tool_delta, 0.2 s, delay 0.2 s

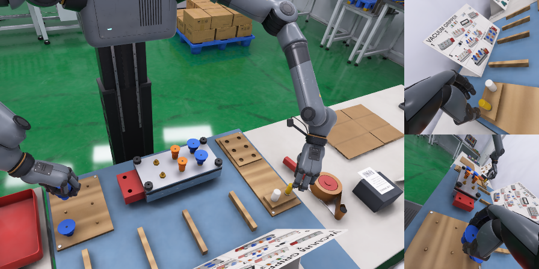R -341 700 474, 0 100 1, 99 -1 12, 29, tips 17 23 123, 25 68 124, 6 68 124, -13 40 61. L 386 713 572, 0 100 1, 22 -1 97, 30, tips 17 -24 124, 26 -70 125, 6 -70 124, -13 -40 67. Base. Camera 821, 6 68 73, 100 -9 0

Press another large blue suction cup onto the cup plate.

R527608468500500500485t504534488i499483495m500481492r500501496 L500500500t500500499i500500500m500500500r500500500 B500500500
